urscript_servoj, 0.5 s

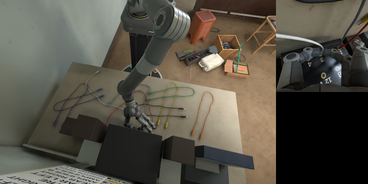R joints -32 74 -31 108 -10 -69 -7, 690 126 39, 66 38 -65, -17 91 37, 3, tips 0 -16 158, 30 101 174, 0 10 159, -30 99 175. Torso joints 897. Base. Camera 817 158 863, -42 -10 -90, -22 98 0
servoj([-0.5523, 1.2840, -0.5388, 1.8927, -0.1681, -1.2099, -0.1262])
rq_move(251)
set_thumb([0.000, -0.016, 0.158])
set_index([0.030, 0.101, 0.174])
set_middle([0.000, 0.010, 0.159])
set_ring([-0.030, 0.099, 0.175])
set_torso([0.897])
set_base([0.000, 0.000, 0.0000])

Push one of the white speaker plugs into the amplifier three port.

servoj([-0.5488, 1.2860, -0.5444, 1.8609, -0.1921, -1.1861, -0.1149])
rq_move(255)
set_thumb([0.000, -0.001, 0.150])
set_index([0.030, 0.097, 0.176])
set_middle([0.000, -0.011, 0.146])
set_ring([-0.030, 0.095, 0.177])
set_base([0.000, 0.000, 0.0003])
